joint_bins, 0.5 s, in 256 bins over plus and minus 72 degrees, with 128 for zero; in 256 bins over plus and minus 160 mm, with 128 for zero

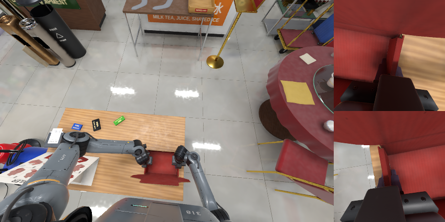R joints -17 -2 -15 82 -50 -91 -116, 148 -81 826, -42 -1 -91, -2 100 0, 13. L joints 38 32 -109 95 -46 -36 -36, 153 146 824, -18 -3 -98, -1 100 -2, 19. Torso joints 661. Base. Head 6 69. Camera 216 6 1768, 36 4 -93, 10 -100 0

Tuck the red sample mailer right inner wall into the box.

128 128 128 128 128 128 128 1 128 121 133 111 111 155 128 0 128 128 128 128 128 128
